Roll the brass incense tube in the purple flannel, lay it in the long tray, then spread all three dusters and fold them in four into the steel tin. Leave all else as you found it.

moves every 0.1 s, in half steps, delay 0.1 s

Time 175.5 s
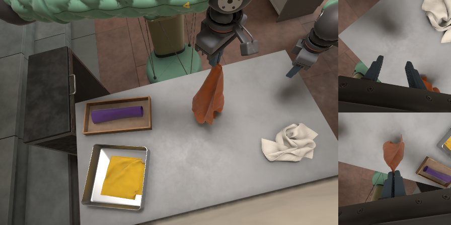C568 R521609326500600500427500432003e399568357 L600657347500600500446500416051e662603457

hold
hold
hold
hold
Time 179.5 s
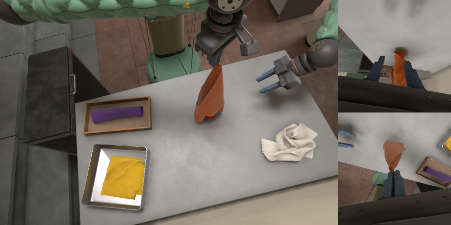C568 R521609326500600500427500432003e399568357 L574673340434574492504493400045e665622458

L471514491503482525500e499528494
L475512492501484521500e497524493
L479506495503488515500e496518489
L484504496502492511500
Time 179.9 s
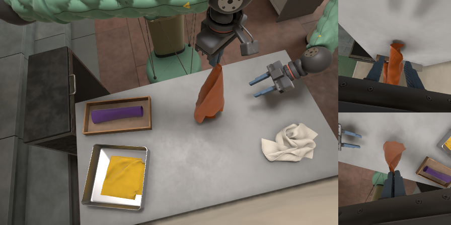C568 R521609326500600500427500432003e399568357 L568676337423562484518498402045e665627459

L490500500501496506500
L496498501
hold
hold
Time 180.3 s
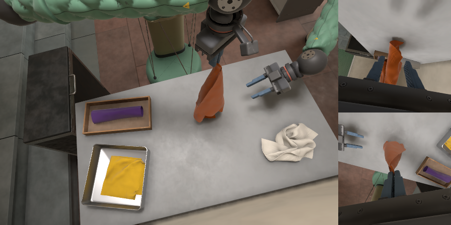C568 R521609326500600500427500432003e399569357 L567677337420558482522500402045e665628460

R497486503500508500500e513494499 L493494505500498502500
R495472503500518500500e514486503 L488492508497496503500
R497458503500526500500e517482506 L483488513497494503500
R498458502500532500500e519482506 L480486514497494505500
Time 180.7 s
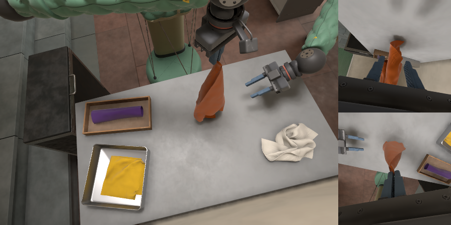C568 R521606327500600500421500439003e399566358 L565677337420556480524499403045e666628460

R498464502500536500500 L480484514496492507500
R496474501500538500500 L480486514496492507500
R496484501498536500500 L479486512496492507500
R496486501498536500500 L477484513496492507500
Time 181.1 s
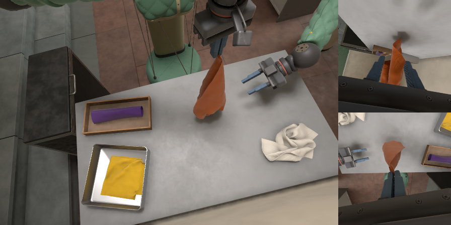C568 R521599327500600500408500461003e400561360 L561674340418552474529498404045e667629464

R498488502500536500500e516490504 L478486514497492505500
R498488502500538498500e515488505 L480486516497492505500
R498490502500536500500 L480486514496492507500
R497492503500536500500 L478484514496494507500
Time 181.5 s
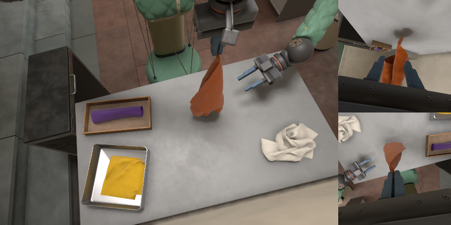C568 R521598326500600500401500487003e400557362 L557672343418547468535498406045e668629467

R497492503500536500500 L478484514496494507500
R496494501500536500500 L478486514496492507500
R498494502500536500500e516490504 L480486514496492507500
R497494503498536500500 L480486514497492505500
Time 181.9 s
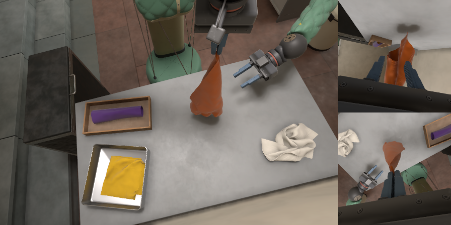C568 R521597326500600500401500513003e400555364 L553669345417542463540497408045e668630470

R497494503498536500500 L480484516496492507500
R497498503500536500500 L478484516496492507500
R498498502500536500500 L478486514497492505500
R498498500500536500500e516492504 L479486512497492505500
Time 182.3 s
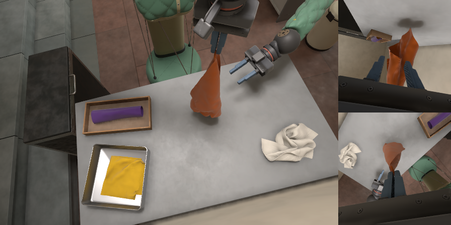C568 R521596327500600500408500539003e401551366 L550667348418537457546497411045e669630472

R496496501500536500500 L481486512496494507500
R497496503500536498500 L480486514496494507500
R497496503500536498500 L480486516496492507500
R496498501500536500500 L478484516496492507500
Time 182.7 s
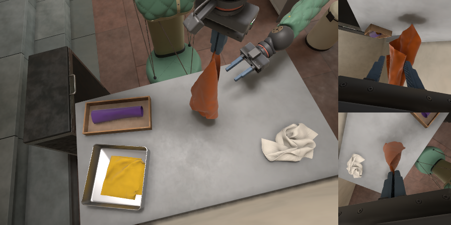C568 R521596327500600500422500562003e401548368 L546665350418531452550498413045e669630474

R496496501500536500500e520490504 L478484514496492507500
R498496502498538500500 L478486514497492505500
R497496503498536500500 L480486514497492505500
R497498503500536500500 L478486516497492505500
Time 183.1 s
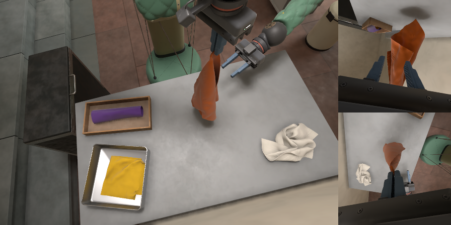C568 R521596326500600500441500581003e402545371 L542662353420526446555498417045e670629475

R498498502500536500500 L478486514496492507500
R498496502500536500500e520490504 L477484513496492507500
R498496502500532500500 L480486514499494506500
R498496502500528500500 L482486514497496505500
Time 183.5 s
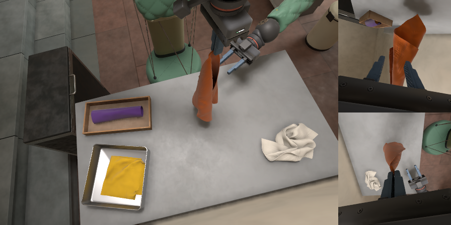C568 R521596326500600500464500593003e402542373 L538660355422521441560499420045e670625475

R497498503500522500500 L486490509497496503500
R497498503500516500500 L488492506500496502500
L491492504
hold
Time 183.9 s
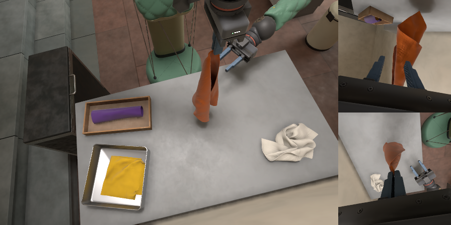C568 R521597327500600500478500598003e403540374 L537659357423518439562500422045e669622474

hold
R498496502
hold
L495496503
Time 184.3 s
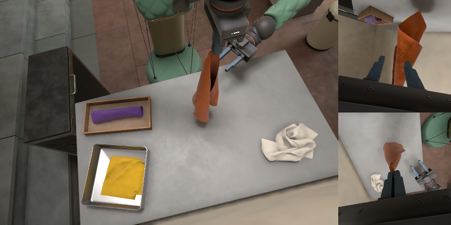C568 R521596326500600500478500598003e403540374 L537659357423518439562500422045e669621474

hold
hold
hold
hold
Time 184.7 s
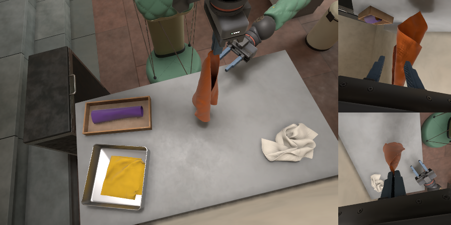C568 R521596326500600500478500598003e403540374 L537659357423518439562500422045e669621474

hold
hold
L486496499500496500496
L478496497500492500500
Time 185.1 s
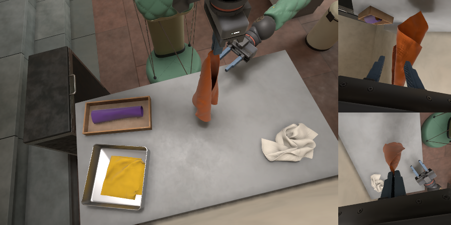C568 R521596326500600500478500598003e403540374 L537659357423518439562500422045e669621474

L471494493498488500490e484448451
L463498492498482500500e477446437
L452500487500474500495e463442412
L448502484500470500500e455446400
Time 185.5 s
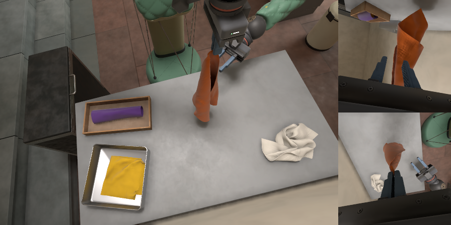C568 R521596326500600500478500598003e403540374 L530659355430517431570500429030e666609465

L452504485500468498494e455470402
L454504487500468498500
L458504488500470500500
L465506482500480500500
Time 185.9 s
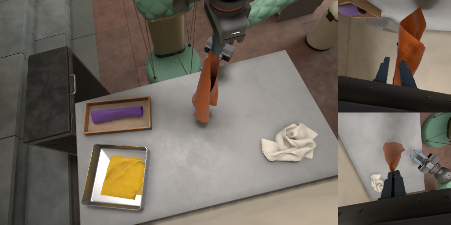C568 R521596326500600500478500597003e403540374 L520660352447518417584499447024e656600445

L471506475500490500500
L480502473
L487500477
L492498488
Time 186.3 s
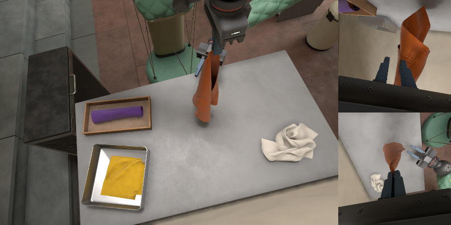C568 R521596326500600500478500597003e403540374 L515662346453518413588500453024e649598432

L495498497
hold
hold
hold
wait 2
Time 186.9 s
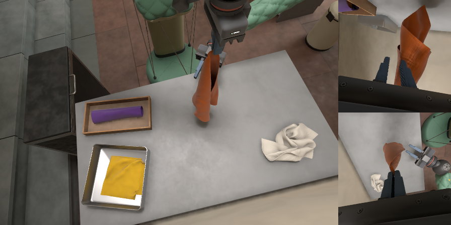C568 R521596326500600500478500598003e403540374 L515662345453518413588500452024e648598430

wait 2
L504496499
L507496495
L506496493
L500498490
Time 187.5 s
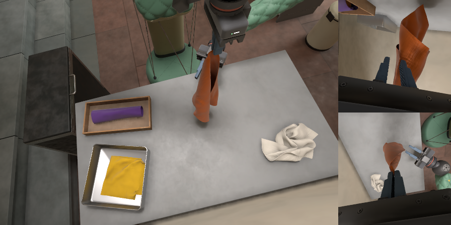C568 R521596326500600500478500598003e403540374 L516662344453518413588500453024e649598431

L493500484
L486502480e485500476
L484502480
L486500480
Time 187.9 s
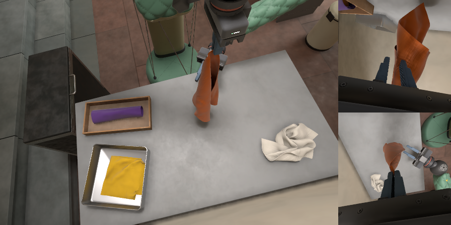C568 R521596326500600500478500598003e403540374 L515662341453518413588500452024e647598429

L491500488
L494498492
hold
L496496499
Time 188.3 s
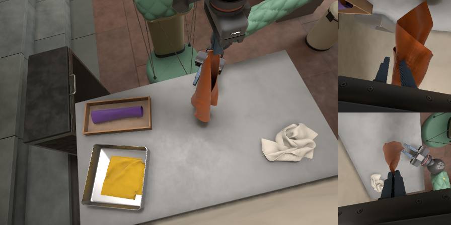C568 R521596326500600500478500598003e403540374 L514663338453518413588500452024e645598426

L496498501500500500476
hold
hold
L500496502
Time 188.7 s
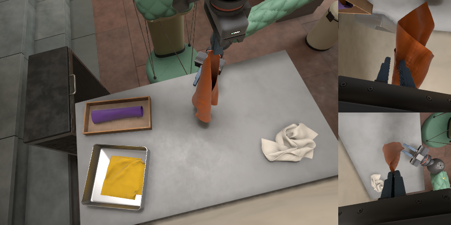C568 R521596326500600500478500598003e403540374 L513663337453518413588500452009e645598425

hold
L498496502
hold
hold
hold
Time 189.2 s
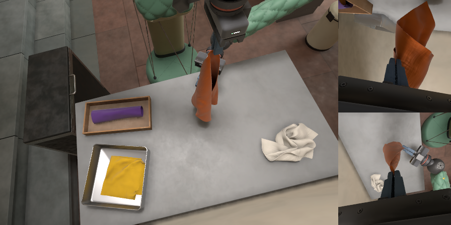C568 R521596326500600500478500598003e403540374 L513663337453518413588500452002e645598426

hold
R488498499500502500500 L511496507500508498500
R478502497 L524492512503516497500
R469504493498504500500 L538488515505526495500
R465508490498504500500e485510493 L544484516508534494500
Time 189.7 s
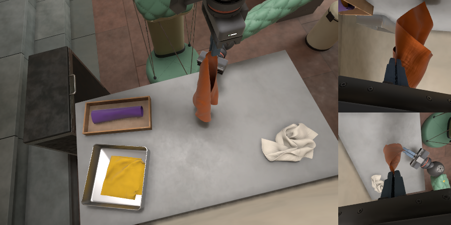C568 R519597326500600500479499598003e402540374 L516662338449519416585499448002e648598431

R465510484500504500500e488512491 L548482515508538492500
R469512483500504500500 L546480515508536492500
R471516481500506500500 L542478514510536492500
R472518477500506500500 L539476511510536492500
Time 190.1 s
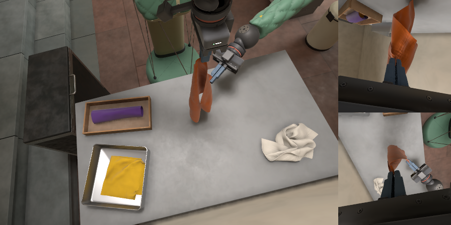C568 R513599323500600500482500598003e397541374 L526659341431526432570499429002e658599448

R473520475500506500500 L538474504510532484500
R477522474500504500500 L539474501511526478500
R479522475500504500500 L539466492512524472500
R481522473500504500500 L540464485515522471500
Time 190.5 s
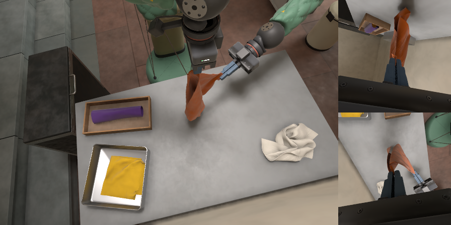C568 R508604317500600500485500599003e393544373 L535655342422538451552498415002e660595456

R486522472500504500500 L539460474512522472500
R488524471500506500500e516520483 L538458470512522472500e473464465
R491522469498506500500e518518484 L537460465512522472500e471478455
R492520472498506500500e519520482 L535460463513520470500e465470447
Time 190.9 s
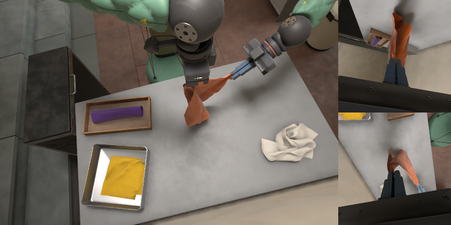C568 R505610311500600501489499599003e393547370 L544647337425558468537498407002e655582454

R494518474e519522480 L529466463513516470500e457462443
R494518474500506500500 L523466462511512468500e456466441
R494516472500506500500 L523468460510506465500e450462441
R496516470500506500500 L524468458508502463500e448466439
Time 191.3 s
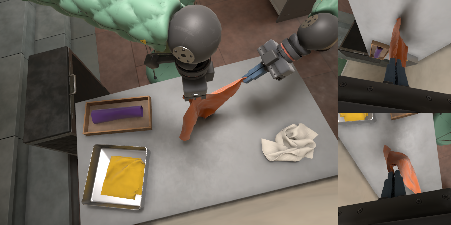C568 R505615305500600500493500600003e395550368 L551640328436575483525500403002e648574446

R497516469498506500500 L525468454508502463500e447472437
R499516469498506500500 L525470452508502463500
R499518467500506498500 L526470450508502463500
R499516467500506498500 L524470450508502463500e432472431
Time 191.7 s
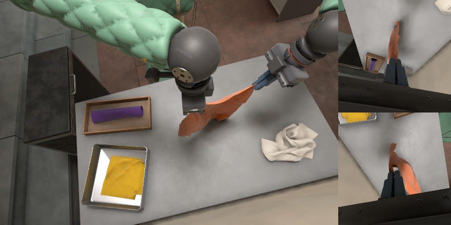C568 R505619298499600500497500600003e397552366 L557634318458590490524500403002e638565436

R500516465498506500500 L525470446508502463500e433488425
R502516466498506500500 L525472446506502462500e427488424
R503514470500504500500 L521476451506502466500
R502510474500504500500 L516478456507500471500e433498434
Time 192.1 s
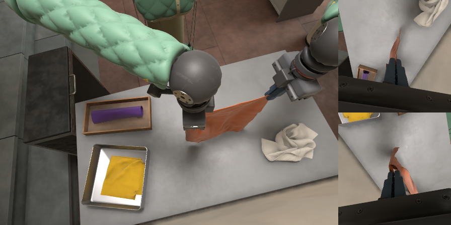C568 R505623290500600500501500600003e401556363 L563629307482598496522500403002e625559425

R500506482 L512482466505500479500e452514442
R501504488498502500500 L508486475504502484500e466522451
R501500494 L505490489500502492500e479520467
L500496500499500496500e485516474
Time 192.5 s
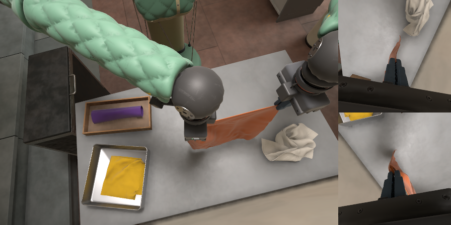C568 R506625285500600500504500600003e404558361 L566625299499600500522501402002e616558417

L499498504
hold
hold
hold
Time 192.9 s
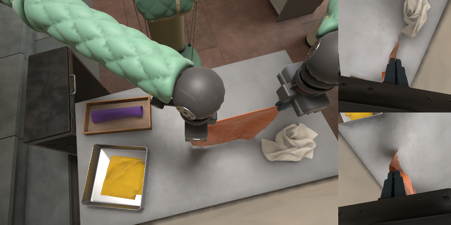C568 R506625285500600499504501600003e404558361 L566625298501600500522500402002e615558416

hold
hold
hold
hold
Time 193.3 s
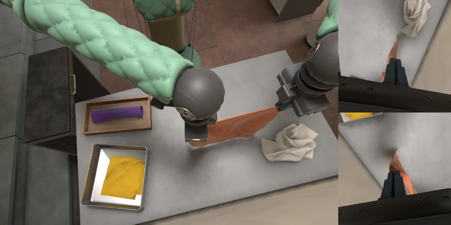C568 R506625284500600500504500600003e404558361 L566625298501600500522500402002e615558416

hold
hold
R498496502502500500500
hold
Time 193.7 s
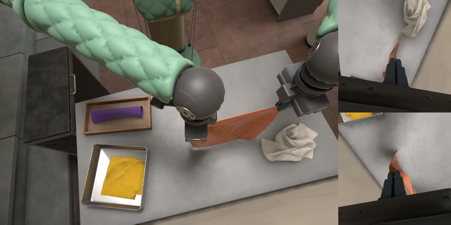C568 R506625285500600500504500600003e404558361 L566625298501600500522500402002e615558416

hold
R497498503
hold
hold
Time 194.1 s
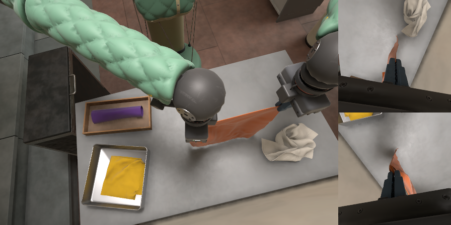C568 R506625285500600500504500600003e404559361 L566625298501600500522500402002e615558416

hold
hold
hold
hold
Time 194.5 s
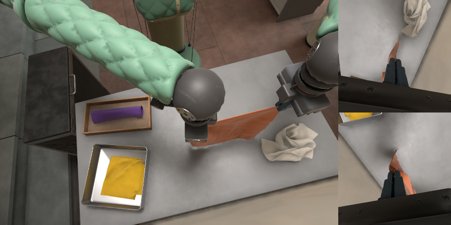C568 R506625285500600500504500600003e404559361 L566625298501600500522500402002e615558416

hold
hold
hold
hold
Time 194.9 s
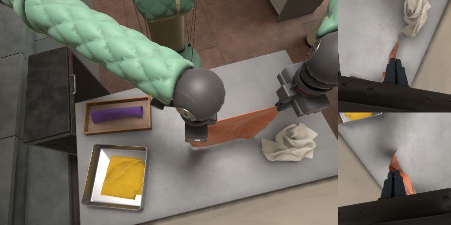C568 R506625285500600500504500600003e404559361 L566625298501600500522500402002e615558416

hold
hold
hold
hold
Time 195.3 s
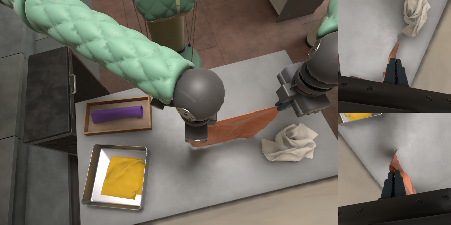C568 R506625285500600500504500600003e404559361 L566625298501600500522500402002e615558416

Re517508489 Le491510477
Re517502487 Le491504477
Re516500485 Le493500476
R497500503e514502483 Le493500476
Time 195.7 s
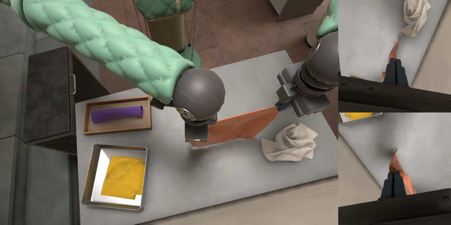C568 R506625285500600500504500600003e404557361 L566625298501600500522500402002e616557416

Re514500483 L498498502e493496476
Re514496483 Le494494474
Re515494481 L497498503e496490474
Re515492481 Le496488474
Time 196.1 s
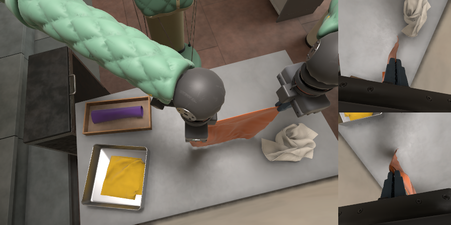C568 R506625285500600500504500600003e404553360 L566625298501600500522500402002e616553415

Re515492481 Le494488474
Re515492481 Le494490472
Re515492481 Le494490472
Re517492481 Le494488472
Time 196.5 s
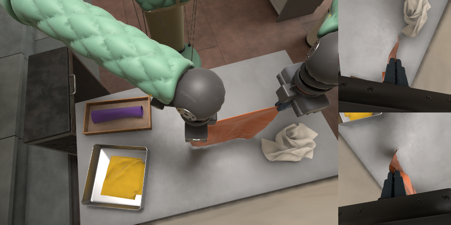C568 R506625285500600500504500600003e404548358 L566626298501600500522500402002e618548414

Re517492481 Le492490472
Re517494481 Le492490472
Re517492481 Le492490472
Re517492481 Le492490472
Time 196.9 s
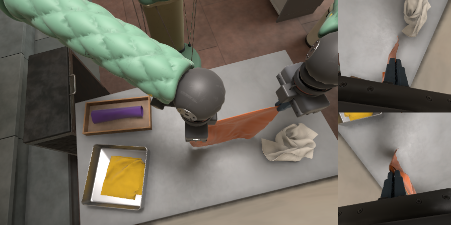C568 R506625285500600500504500600003e404542356 L566626298501600500522500402002e618542412

R498496502e519494482 Le492492474
Re518500484 L498496502e490496473
Re518504486 Le489500475
Re518506486 Le489502477
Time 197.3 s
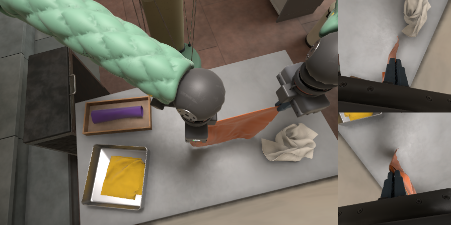C568 R506625285500600500504500600003e404537355 L566626298501600500522500402002e619537410

hold
Re517512487 Le490510479
hold
R498494502
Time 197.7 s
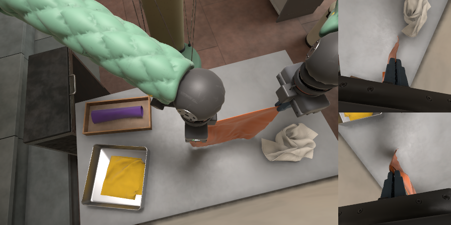C568 R506625285500600501504500600003e404535354 L566625298501600500522500402002e619535410

L499496504
hold
hold
hold
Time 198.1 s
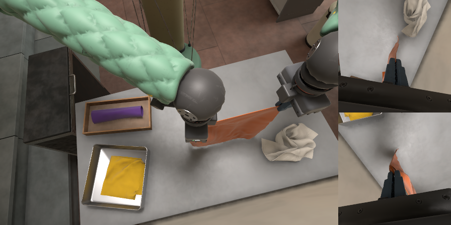C568 R506625285500600500504500600003e404535354 L566625298501600500522500402002e619534410

hold
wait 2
Re513526489
Re502548480
Re492570474
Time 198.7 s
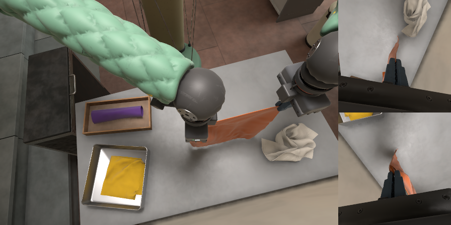C568 R506625285500600500504500600003e404535354 L566625298501600500522500402002e619534410

Re490576473
Re494578474
Re495578476
Re499580477
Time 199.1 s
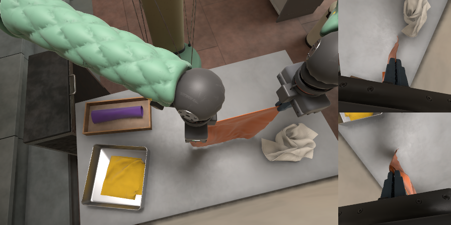C568 R506625284500600500504500600003e399547350 L566625298501600500522500402002e619534410

Re501578480
Re504580480
Re510578482
Re512576484
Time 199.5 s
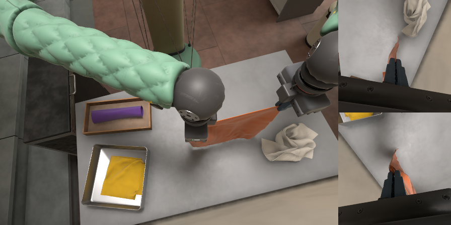C568 R506625285500600500504500600003e395560347 L566625298501600500522500402002e619534410

Re511580486
R494500501e515574487 L494498499
R479506491e506554493 L478506489e482540463
R463516481e497534497 L463516481e478556452
